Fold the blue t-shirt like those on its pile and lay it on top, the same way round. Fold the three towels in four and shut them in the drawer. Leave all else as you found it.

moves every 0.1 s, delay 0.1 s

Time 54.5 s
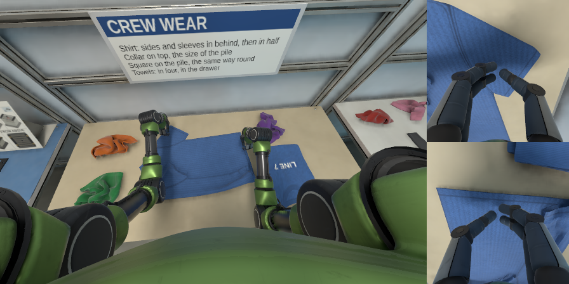C560 R549693354500600500536500407004t500489645i512510647m488510647e555656252 L426693378500600500515500599004t500511645i512490647m488490647e438648276 E494560

hold
hold
hold
R498502514500501500500t500496500i500504500m500504500 L499502509500499500500t500504500i500495500m500496500
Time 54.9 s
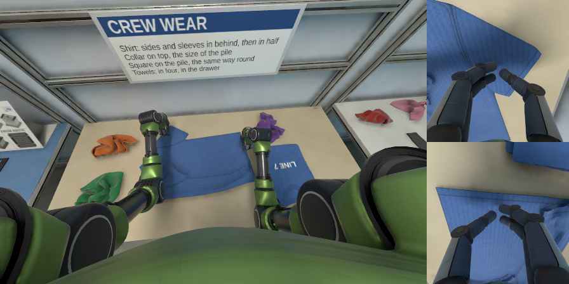C560 R549693354500600500536500407004t500489645i512510647m488510647e555656253 L426693379500600500515500599004t500511645i512490647m488490647e438648277 E494560

R497503528500502500500t500488500i500512500m500513500 L498503519500498500500t500513500i500487500m500488500
R495505544500503500500t500488500i500512500 L497505530500497500500t500512500i500488500m500488500
R493507554500504500500 L496507538500496500500
R493508559500504500500 L496508541500496500500
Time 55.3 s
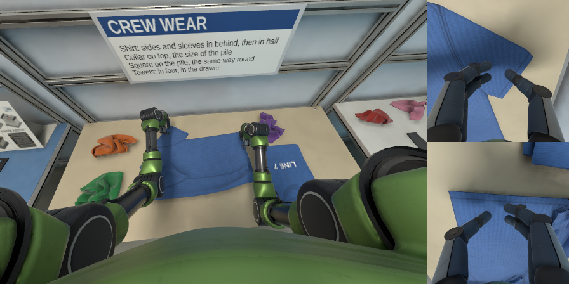C560 R547694364500600500534500406024t500478645i512520647m488520647e555655260 L425694385500600499513500599025t500522645i512480647m488480647e437646282 E494560

R493508560500505500500 L496508541501496501500
R494506555 L496506538501496501500
R494505547501504500500 L497505532
R496503530 L498502521501498500500
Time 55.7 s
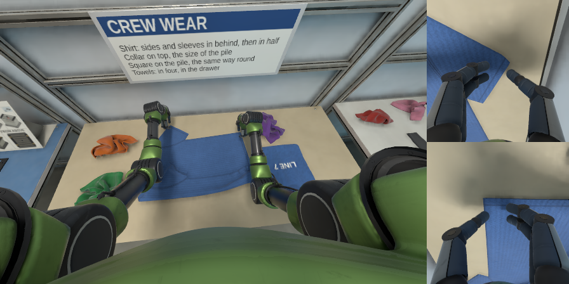C560 R545697383500600499529499404029t500476645i512522647m488523647e554652278 L424697398500600499508501600029t500524645i512478647m488477647e436638294 E494560

R498501515
hold
L500499499
hold
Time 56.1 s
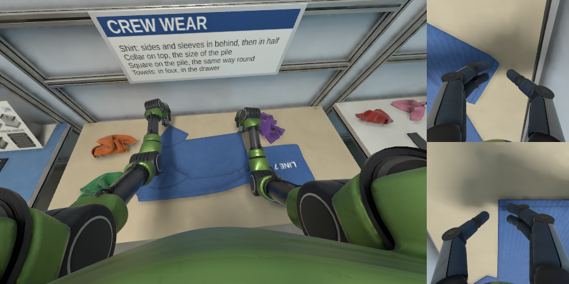C560 R544698389500600500528500404029t500476645i512522647m488523647e553649285 L423698403500600500507500600029t500524645i512478647m488477647e435633299 E494560

hold
R499503499 L501503499
R498507498 L501507499
R498510497 L502510499
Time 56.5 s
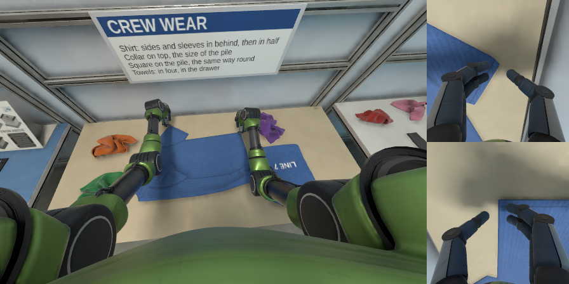C560 R544699389500600500528500404029t500476645i512522647m488523647e553649285 L423699403500600500507500600029t500524645i512478647m488477647e435633300 E494560

R498512497 L502511498
R498512497 L502512498
R498511497 L502510498
L502507499
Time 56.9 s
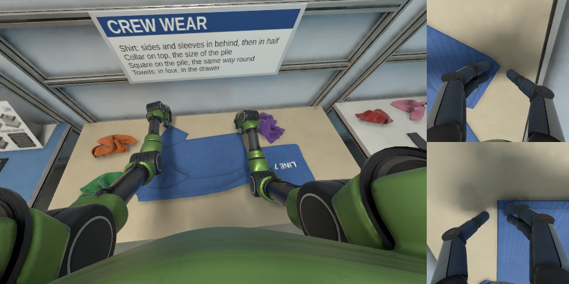C560 R543703388500600500528500404029t500476645i512522647m488523647e553649285 L424703402500600500507500600029t500524645i512478647m488477647e436633300 E494560

hold
hold
R500500499
hold
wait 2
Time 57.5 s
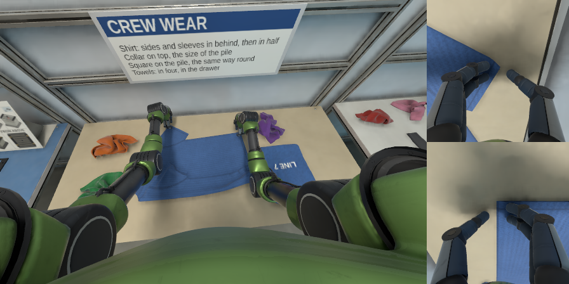C560 R543704388500600500528500404029t500476645i512522647m488523647e553649284 L424704403500600500507500600029t500524645i512478647m488477647e436633300 E494560

hold
L500499498
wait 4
R500500499 L500500499
R500502499 L500501499
R500503499 L500502499
R500503499 L500503499
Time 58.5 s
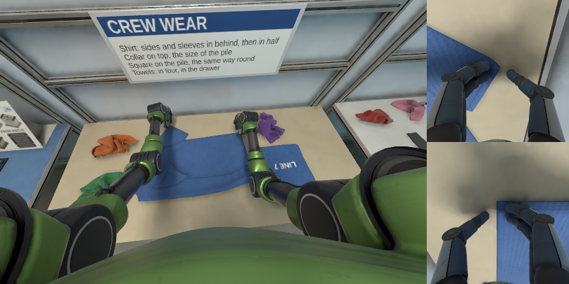C560 R543704388500600500528500404029t500476645i512522647m488523647e553649284 L424704402500600500507500600029t500524645i512478647m488477647e436633300 E494560

R500503499 L500503499
R500503499 L500503499
R500503499 L500503499
hold
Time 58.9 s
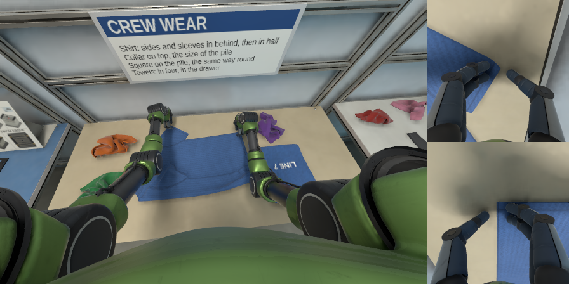C560 R543705388500600500528500404029t500476645i512522646m488522647e553649285 L424705403500600500507500600029t500524645i512478647m488478647e436633301 E494560

hold
hold
Rt500505500i500496500m500495500 Lt500496500i500505500m500505500
hold
